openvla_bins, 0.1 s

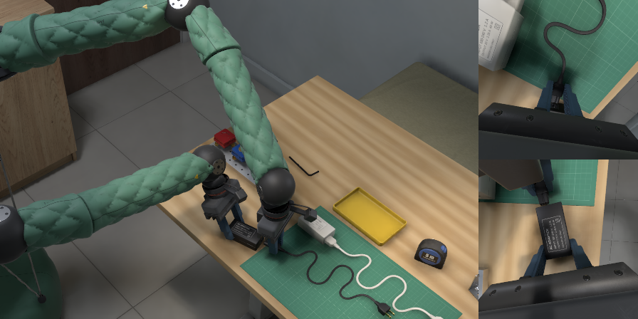R -13 176 1655, 30 80 51, -51 59 -63, 45. L 92 214 1618, 4 74 68, -48 61 -63, 21. Camera 1310, 4 -71 -70

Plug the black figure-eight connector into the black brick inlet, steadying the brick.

128 128 128 128 128 128 80 127 128 128 128 128 128 0
